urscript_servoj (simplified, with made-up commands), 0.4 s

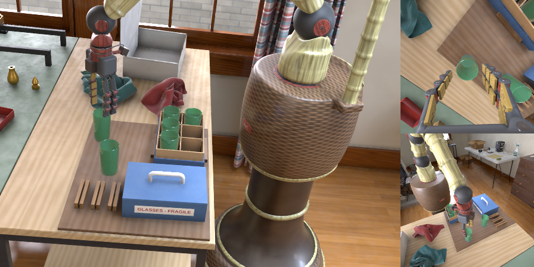R joints 8 32 28 76 0 43 -33, 681 -95 900, 1 0 -100, -41 91 0, 71. Torso joints 261. Camera 928 1211 1729, -34 -75 -57, -93 35 11
servoj([0.1474, 0.5664, 0.4966, 1.3194, 0.0056, 0.7481, -0.5758])
rq_move(118)
set_torso([0.261])

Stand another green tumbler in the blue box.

servoj([0.1468, 0.6077, 0.5114, 1.3026, 0.0055, 0.7116, -0.5751])
rq_move(153)
